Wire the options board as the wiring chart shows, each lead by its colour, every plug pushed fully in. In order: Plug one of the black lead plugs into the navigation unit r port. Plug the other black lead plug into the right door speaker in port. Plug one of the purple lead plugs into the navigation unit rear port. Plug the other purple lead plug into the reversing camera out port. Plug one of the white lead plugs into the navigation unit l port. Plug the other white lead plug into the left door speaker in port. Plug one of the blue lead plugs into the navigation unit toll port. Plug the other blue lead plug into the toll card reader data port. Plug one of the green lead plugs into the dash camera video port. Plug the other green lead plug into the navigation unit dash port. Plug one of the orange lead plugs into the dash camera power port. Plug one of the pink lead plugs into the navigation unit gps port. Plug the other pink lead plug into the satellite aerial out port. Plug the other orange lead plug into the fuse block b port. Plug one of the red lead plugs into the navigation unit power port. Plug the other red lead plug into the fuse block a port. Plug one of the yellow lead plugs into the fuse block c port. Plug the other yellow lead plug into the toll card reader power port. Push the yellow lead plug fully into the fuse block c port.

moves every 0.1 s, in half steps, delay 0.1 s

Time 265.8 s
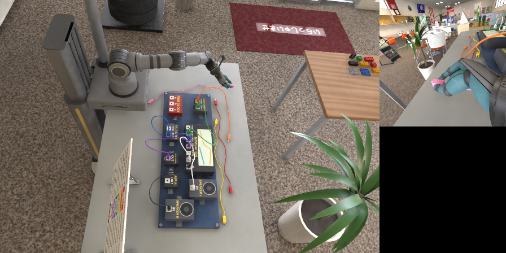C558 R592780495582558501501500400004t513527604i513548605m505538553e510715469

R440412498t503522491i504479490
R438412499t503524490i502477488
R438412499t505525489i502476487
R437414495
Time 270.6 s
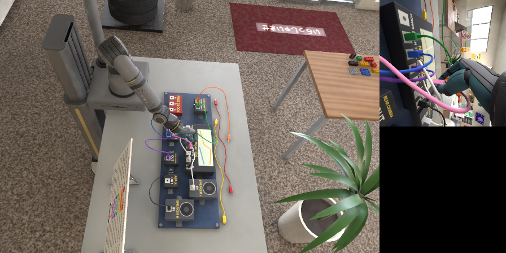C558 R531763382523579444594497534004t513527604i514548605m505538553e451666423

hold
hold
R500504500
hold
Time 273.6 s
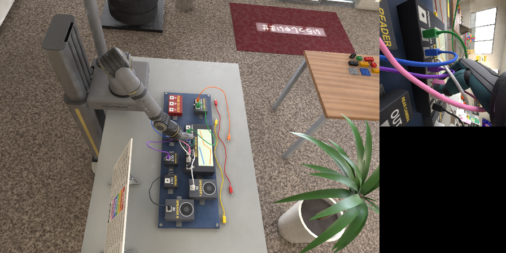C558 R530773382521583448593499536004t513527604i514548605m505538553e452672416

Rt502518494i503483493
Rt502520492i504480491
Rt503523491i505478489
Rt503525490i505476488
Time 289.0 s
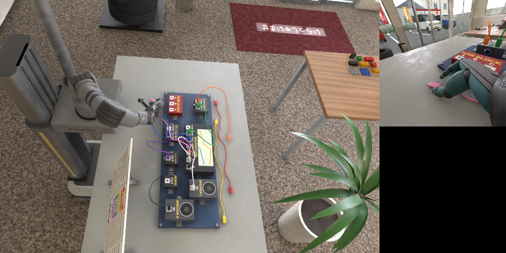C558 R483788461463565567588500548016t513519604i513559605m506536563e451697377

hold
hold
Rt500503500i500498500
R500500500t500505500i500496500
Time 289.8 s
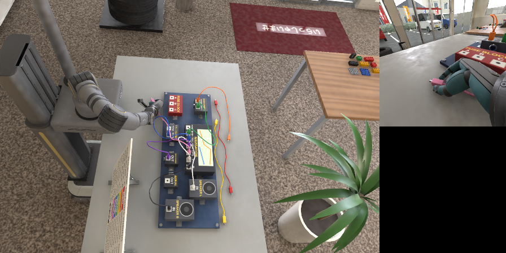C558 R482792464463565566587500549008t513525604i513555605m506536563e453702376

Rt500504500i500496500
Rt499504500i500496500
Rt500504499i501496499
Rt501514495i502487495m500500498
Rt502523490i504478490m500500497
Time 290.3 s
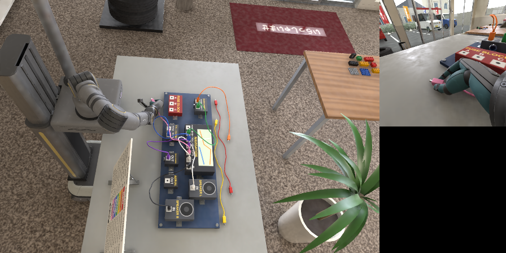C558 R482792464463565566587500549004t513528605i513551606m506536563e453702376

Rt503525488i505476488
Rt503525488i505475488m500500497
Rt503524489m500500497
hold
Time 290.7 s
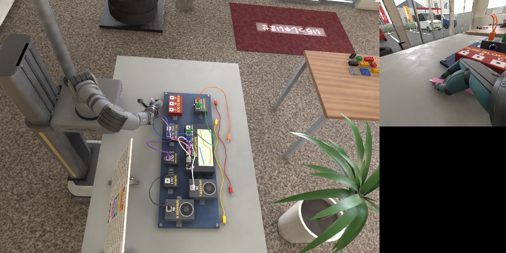C558 R482792464463565566587500549001t513530604i513550605m506536560e453702376

Rm500500497
hold
hold
Rm500500498
hold
hold
R499500498m500501498
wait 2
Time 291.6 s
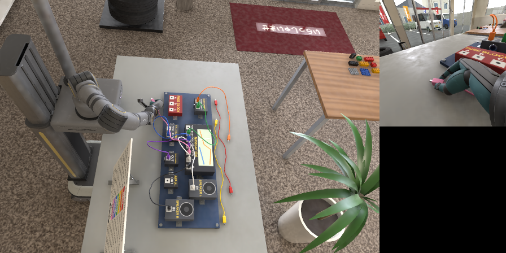C558 R482792464463565566587500549001t513530604i513550605m506537553e453702376

R500472500
R502444499
R512414497503504501500
R525400493505510502500e467408524
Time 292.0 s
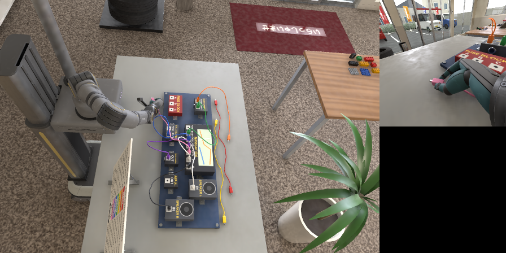C558 R482788463463565566587500549001t513530604i513550605m506538553e452699377

R554396485511522506500e461418521
R581398475515532509500e462434517
R602400468520542511500
R612400461523546512500
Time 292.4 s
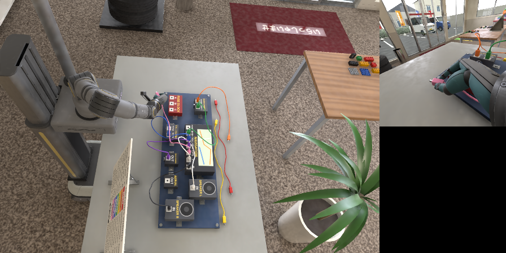C558 R490773461469561573592501539001t513530604i513550605m506538553e447686380

R610398458523548512500
R609396454524548509500
R602392448522550506500e459464507
R598392444521552504500e455466502
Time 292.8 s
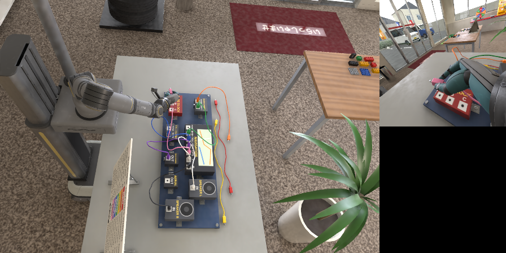C558 R507757455485551585599503516001t513530604i513550605m506538553e442679383

R592394435514558498500
R585400430506562493500
R571420427491564489500e451444542
R555446427476562485500
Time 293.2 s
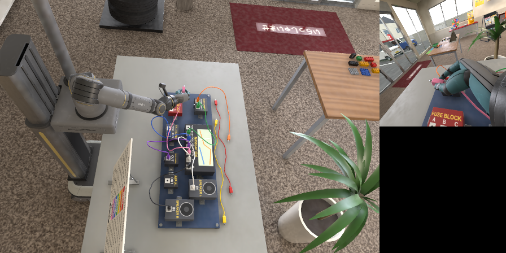C558 R522741446511545589599502487001t513530604i513550605m506538553e435674384

R539474430460556485500
R529494432447550484500
R525502432436544484500
R527502433432538484500
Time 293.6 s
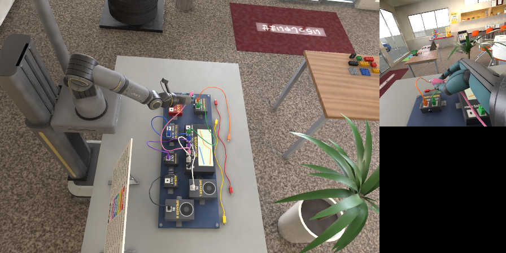C558 R528737437535556575592492463001t513530604i513550605m506538553e431663397

R533494431428534486500
R543484429427532489500
R556472418427530489500
R564462408427530489500
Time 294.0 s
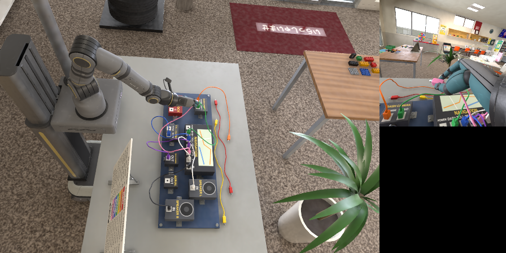C558 R533738426551573544583470453001t513530604i513550605m506538553e431658412

R567454394428532490500
R563454380430532494500
R551462368432532500500
R535474357433530508500t504524489
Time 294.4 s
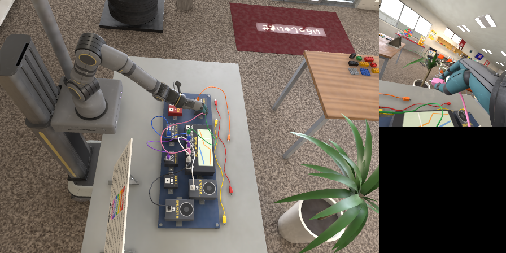C558 R544731408560580503573447456001t513530604i513550605m506538553e435658415

R517492350437526515500
R497508350438522523500
R476528353441516530500
R461544362445510538500
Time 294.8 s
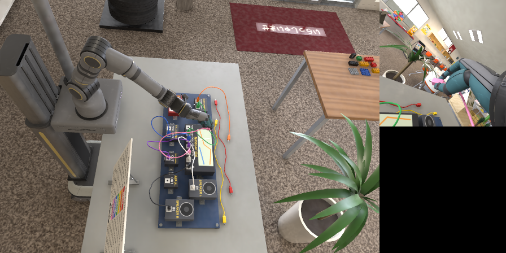C558 R546730385552580470572440465002t514530604i513550605m506538553e439660415

R444560374450502544500
R429572385455496551500e507510471
R416582399461492555500
R408588410466488557500
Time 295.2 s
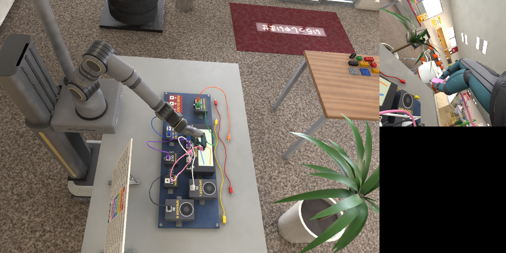C558 R539737368536579450582447477002t514530604i513550605m506538553e442662412

R401592424470486557500
R393594436475482557500
R389596446479480557500
R390596455483480556500
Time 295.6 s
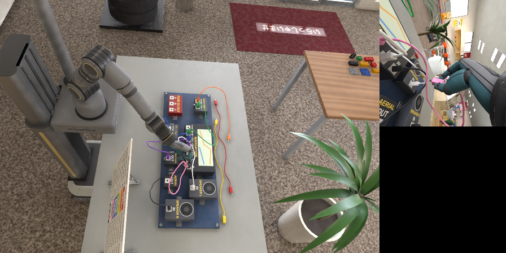C558 R524750355517577439595470490002t514530604i513550605m506538553e442663407

R408594464488484547500
R431592474491488535500
R458586484496492521500
R480576494
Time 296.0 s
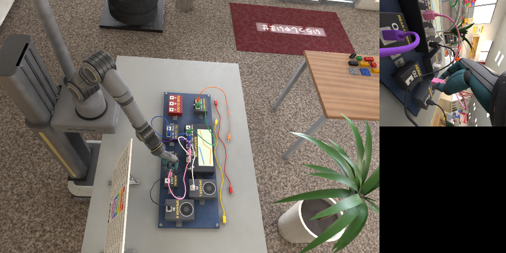C558 R508766348503575433600496501002t514530604i513550605m506538553e443665403

R492554497
hold
R500512500t502526488
hold
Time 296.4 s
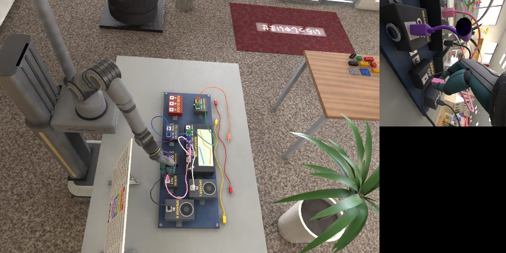C558 R506774348502575433600500502002t514530604i513550605m506538553e447670400

hold
hold
hold
hold
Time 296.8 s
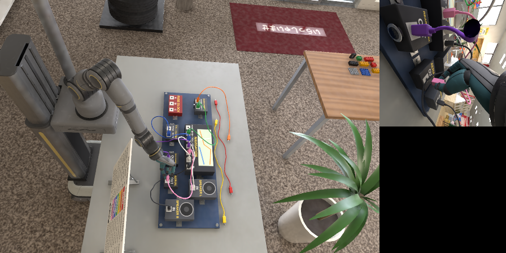C558 R506774348502575433600500502001t513530604i513550605m506538553e447670399

hold
hold
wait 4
R500504504501500497500
R500510509502500495500
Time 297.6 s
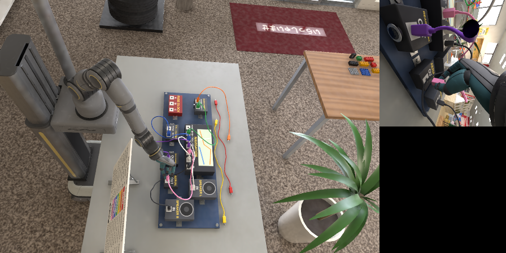C558 R506774348502575433600500502001t513530604i513550605m506538553e447670399

R500512504504500494500
R500512496
R500508485
R499504478500500500500
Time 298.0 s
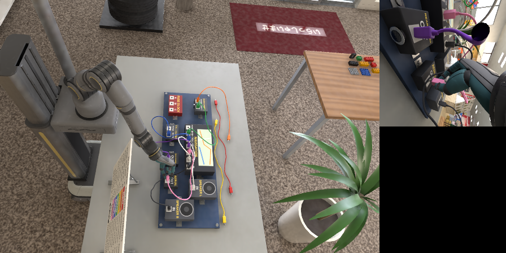C558 R506776348504576435600497502001t513530604i513550605m506538553e447671398

R499500474
R500498476
R501496488
R501494502
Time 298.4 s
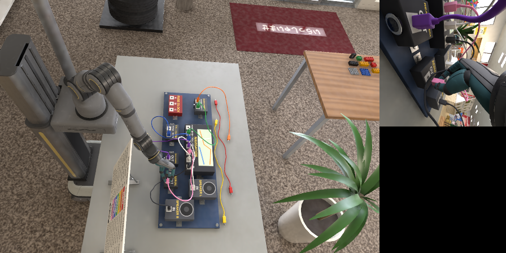C558 R506776345504575434600497502001t513530604i513550605m506538553e447672396

R501494517
R500494524
hold
hold
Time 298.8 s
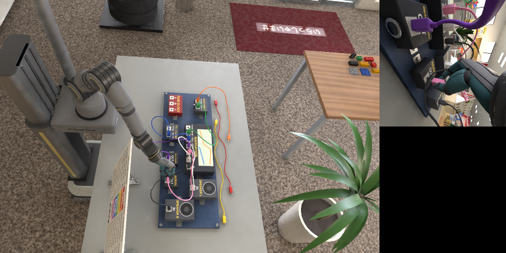C558 R506775346504575434600497502001t513530604i513550605m506538553e447671397

hold
R501500502
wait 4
R502502499
R503502501502500499500
R503504501e496504491
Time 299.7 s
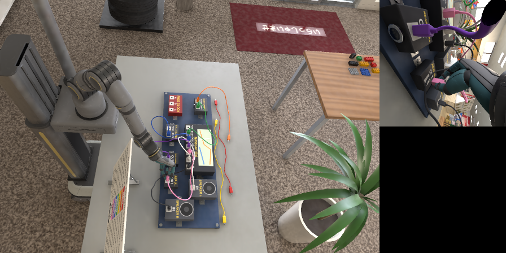C558 R506775348504575434600497502001t513530604i513550605m506538553e447671398

R501506502
R500508500
R500508500
R500508500
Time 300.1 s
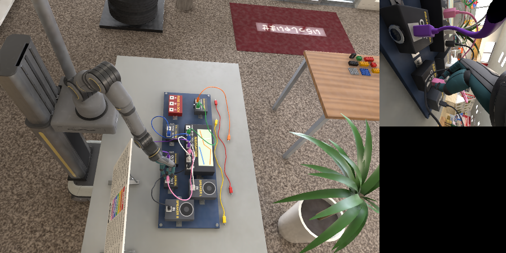C558 R506776348504576435600497502001t513530604i513550605m506538553e447671397

R502508499
hold
hold
hold
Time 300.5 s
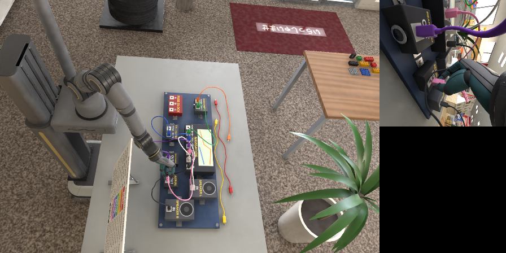C558 R507777348504576435600497502001t512530604i513550605m506538553e447672396

hold
hold
R497508499t505530484i506470483
R497512499t506531483i507469482
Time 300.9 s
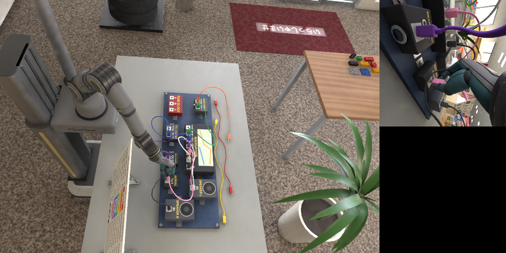C558 R507777348504576435600496502001t511530604i513550605m506538553e447672396

R495516498
R493518499t506531483
R490520498
R490522498
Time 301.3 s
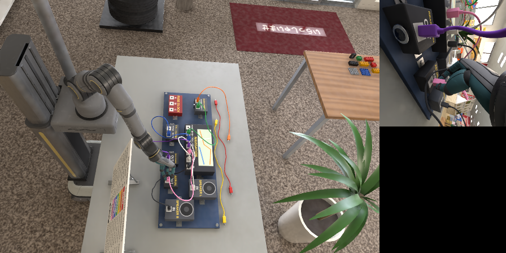C558 R507778348505576435600496502000t510531603i513550605m506538553e448673396

R490524498
hold
R492522497
hold
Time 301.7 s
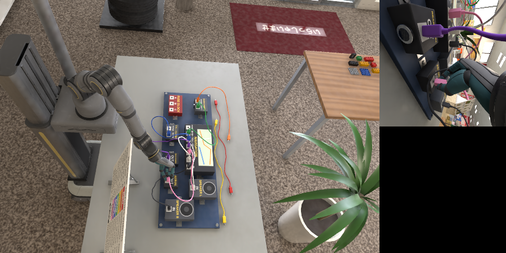C558 R506779348505575434600495502000t508532603i513551605m506538553e448673395

R492518497
hold
hold
R493514499
R493512499
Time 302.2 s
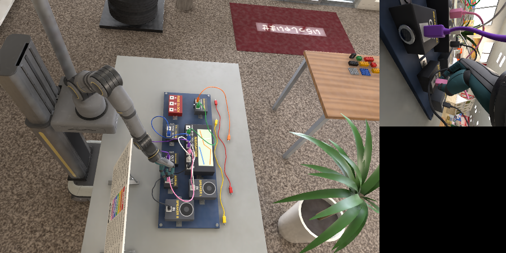C558 R506780348505575434600495502000t506533602i513552605m506538553e449674395

R491512500
R490514498
R491516500
R494518501
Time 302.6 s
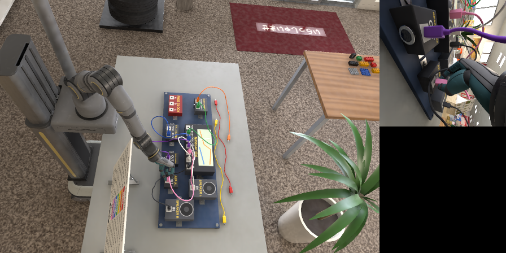C558 R506780348505575434600495502000t506534602i513552605m506538553e448674395

R496518500
R498518496
R497520493
R494520492
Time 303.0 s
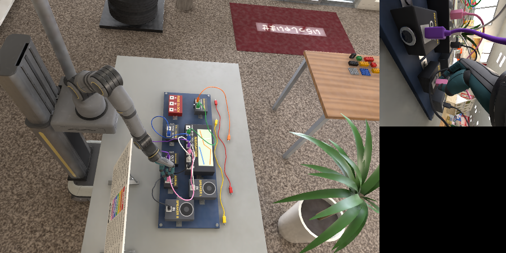C558 R506780349505575434600495502000t505534602i513552605m506538553e449674395

R490520493
R488520497
R488520497
hold
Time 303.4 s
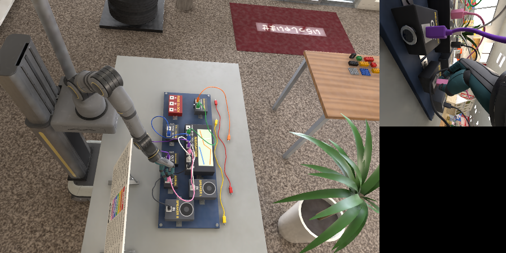C558 R506780349506575434600495503000t504534601i513552605m506538553e449674395

hold
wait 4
R497508497t512523489i506469484m500500501
R502500499t510510497i503481493m500499504
R504494498502500505500t509494502i501497498m499499508
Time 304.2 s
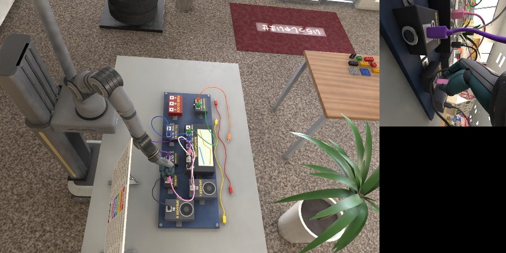C558 R506781349505575434600495502000t503535601i513553606m506537553e449674395

R503492497501500506500t508488503i500504500m499500505
R504488494499498507500t508489502m500500503
R504484494499498507500t506491501i500505500m500500502
R505486496498498505500t502497500i500502500m500500502
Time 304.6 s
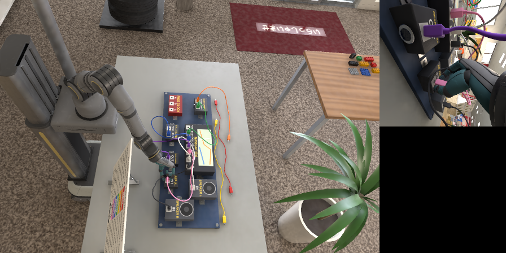C558 R506779348503576435600498503011t513523604i513556605m505537559e449673396

Rt499500500m500500502
Rm500500502
Rt499503500i500498500
R500500500t500505500i500496500
